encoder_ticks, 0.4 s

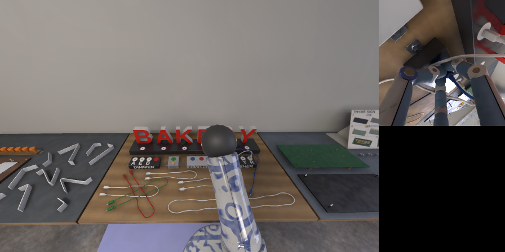R joints -20 38 -25 108 -45 23 104, 592 -122 53, 34 -50 -80, 36 -71 60, 0, tips 0 0 139, 11 2 145, -11 3 145. Torso joints 522. Base. Camera 27 150 715, 82 -2 -58, -2 -100 0
1819,2477,1763,3273,1537,2309,3229,0,0,0,139,11,2,145,-11,3,145,522,0,0,2048

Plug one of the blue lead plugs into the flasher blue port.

1917,2445,1856,3243,1606,2358,3111,22,0,-20,147,17,10,146,-17,10,147,522,0,0,2048
